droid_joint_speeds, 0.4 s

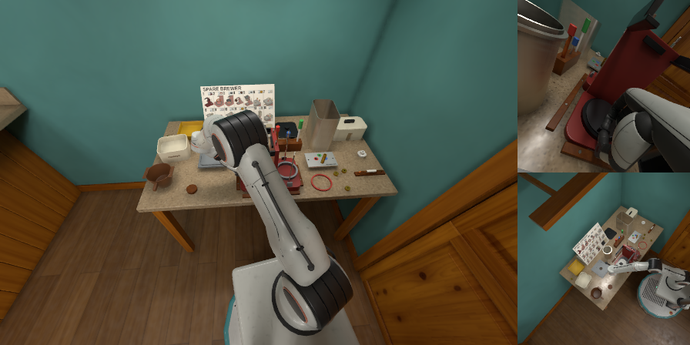R joints -21 48 85 -63 95 118, 621 53 32, 1 -13 -99, -31 -94 12, 0, tips 24 55 154, 26 77 156, 9 64 89, -15 60 79, -31 59 72. Torso joints 474. Base. Camera 17 139 785, 62 -15 -77, -24 -97 0

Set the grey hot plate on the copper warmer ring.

[-0.02, -0.05, 0.09, -0.02, -0.10, 0.01, 1.00, 0.000, 0.000, 0.000, 0.000, 0.000, 0.000, 0.000, 0.000, 0.000, 0.000, 0.000, 0.000, 0.000, 0.000, 0.000, 0.000, 0.000, 0.000, 0.000]
